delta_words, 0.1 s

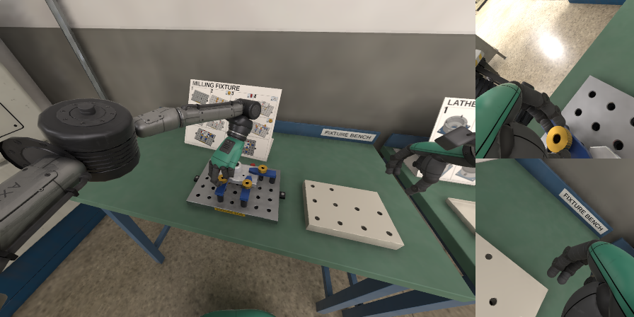R 408 296 262, 0 100 -1, 14 1 99, 50, tips 15 15 124, 24 79 125, 6 79 125, -10 40 66, -22 39 60. L -48 381 349, -1 100 1, 57 0 82, 27, tips 14 -26 124, 24 -67 125, 6 -70 125, -10 -43 56, -22 -42 51. Base. Head -2 35. Camera 472, 0 66 75, 100 0 0

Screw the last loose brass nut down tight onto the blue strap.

R near 1 open 1t500499500i501501500m500500500r500500499l500500500 L right 1 near 1 ccw 17 open 2t500501500i499498500m500498500r500501500l501500500 B500500500
